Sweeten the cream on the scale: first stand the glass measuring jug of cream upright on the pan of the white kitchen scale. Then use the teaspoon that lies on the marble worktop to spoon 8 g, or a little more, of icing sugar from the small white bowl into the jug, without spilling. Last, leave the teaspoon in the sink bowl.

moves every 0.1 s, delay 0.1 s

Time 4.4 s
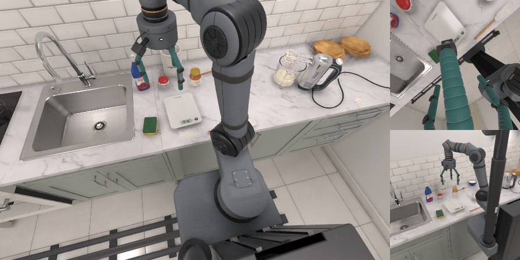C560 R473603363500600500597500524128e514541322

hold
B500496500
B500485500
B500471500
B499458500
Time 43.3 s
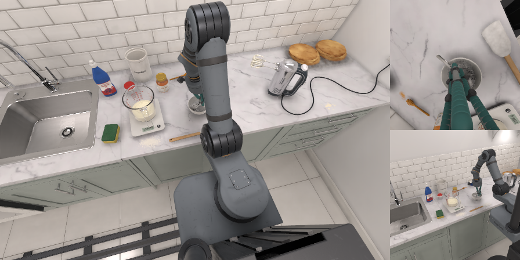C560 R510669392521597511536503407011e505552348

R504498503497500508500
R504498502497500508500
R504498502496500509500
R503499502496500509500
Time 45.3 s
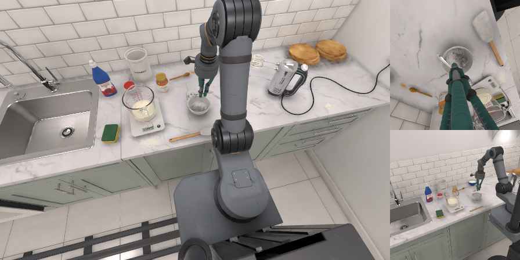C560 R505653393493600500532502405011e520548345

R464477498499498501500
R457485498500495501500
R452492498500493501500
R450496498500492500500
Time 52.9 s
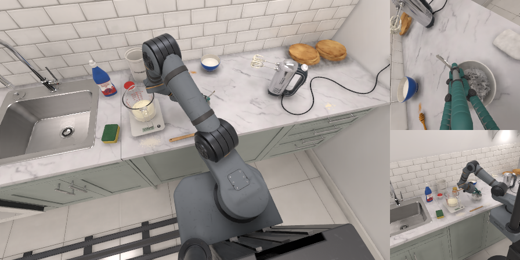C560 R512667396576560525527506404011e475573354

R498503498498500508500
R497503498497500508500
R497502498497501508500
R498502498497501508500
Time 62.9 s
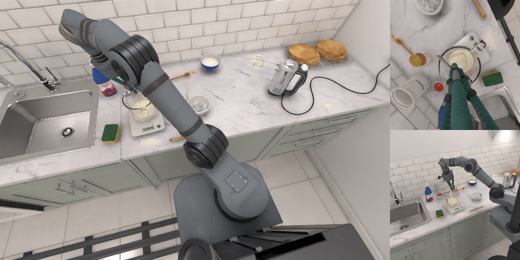C560 R432636381519597514535506407011e465562335

R498507497493506514500
R499506498494506512500
R499505499495504509500
R499503499496502506500
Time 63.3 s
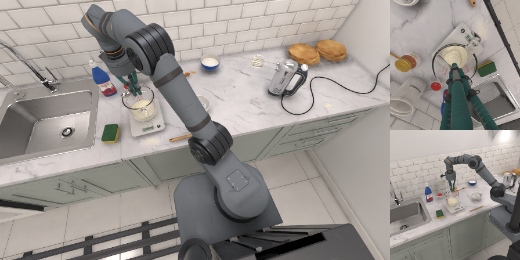C560 R431639380502600504527503404011e473559338

hold
R500501500
hold
hold
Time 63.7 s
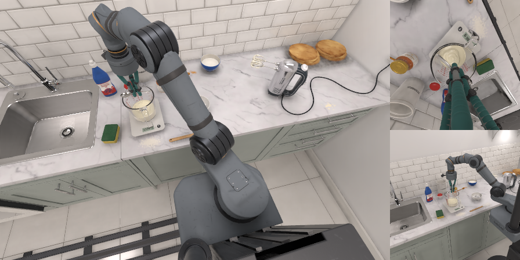C560 R431639380500600502526502403011e475558339

hold
B500505500
B500514500
B500524500
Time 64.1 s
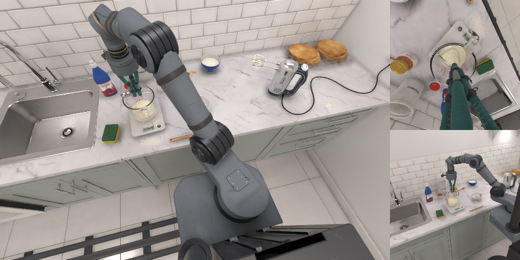C560 R431639380499600502526502403011e474559339

B500533500
B500541499
B501548499
B501555500
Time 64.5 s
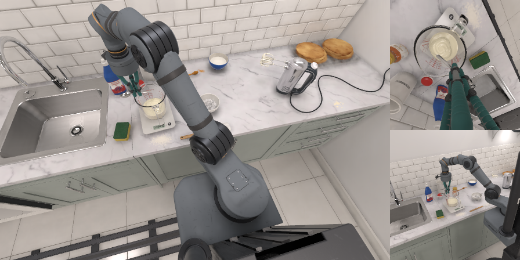C560 R431639380500600502526502404011e477558339

B500560500
B500564499
B501567499
B501568499
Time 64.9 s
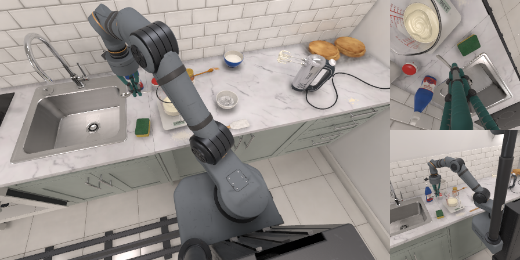C559 R431639380500600502526502404011e478558340

B500567499
B500566500
B501564500
B501559499
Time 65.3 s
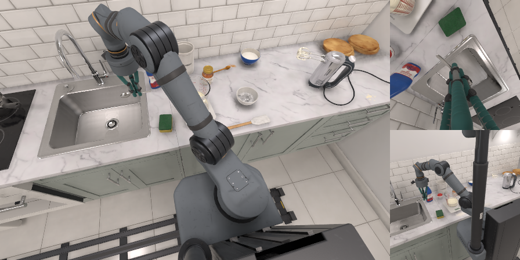C559 R431639380500600502526502404011e478559340

B500553499
B500546500
B500539500
B500530500
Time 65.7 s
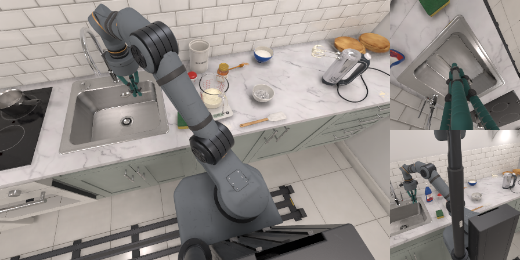C559 R432639380500600502526502404011e475558339

B500521500
B500511500
hold
hold
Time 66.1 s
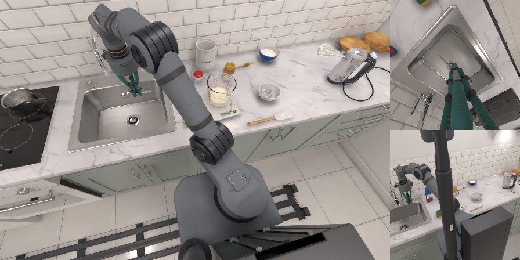C559 R432639380500600502526502404011e475558339

hold
hold
hold
R500508500
